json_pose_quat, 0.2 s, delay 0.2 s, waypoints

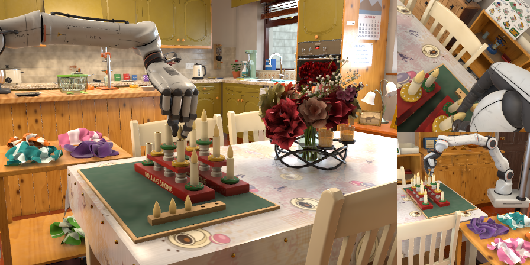R 732 172 955, -1 1 -100, 62 -78 -2, 3, tips 21 49 176, 23 82 177, 9 64 89, -15 60 79, -31 60 72. Camera 695 -863 1136, 8 98 -18, 100 -9 -1
{"arm": {"position": [0.732, 0.172, 0.955], "rotation": [0.007, -0.944, -0.329, 0.005], "gripper": 0.003, "thumb": [0.021, 0.049, 0.176], "index": [0.023, 0.082, 0.177], "middle": [0.009, 0.064, 0.089], "ring": [-0.015, 0.060, 0.079], "little": [-0.031, 0.060, 0.072]}}

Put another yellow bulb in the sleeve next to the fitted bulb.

{"arm": {"position": [0.732, 0.173, 0.954], "gripper": 0.009, "thumb": [0.018, 0.045, 0.176], "index": [0.025, 0.087, 0.178], "middle": [0.009, 0.063, 0.094], "ring": [-0.015, 0.059, 0.083], "little": [-0.031, 0.059, 0.075]}}
